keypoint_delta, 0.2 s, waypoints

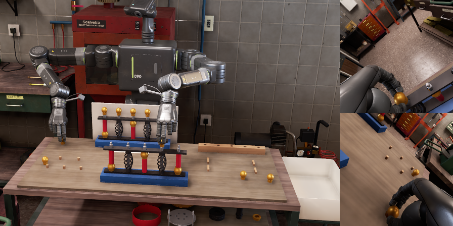R -471 833 1844, 1 100 -5, 11 -5 -99, 18, tips 15 28 124, 24 60 126, 6 63 125, -10 43 56, -22 42 51. L -12 683 1518, 0 100 -4, 7 4 100, 19, tips 16 -27 124, 24 -61 126, 6 -61 125, -10 -43 56, -22 -41 51. Base. Camera 1755, 1 35 94, 100 -3 0

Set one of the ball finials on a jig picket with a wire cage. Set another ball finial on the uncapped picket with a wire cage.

R500496500502499486498501514t501511497i499494498m500495498r500500500l501499500 L499499500500499485502500515t501491498i499506498m500503499r500500500l501501501 B500501500
